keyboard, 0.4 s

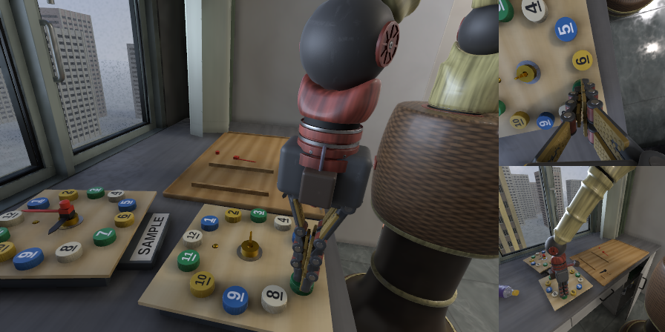R 89 260 259, 0 100 0, 93 0 -37, 0. Base. Camera 334, 2 39 92, 100 -5 0

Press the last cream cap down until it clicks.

> a34 r3 s23
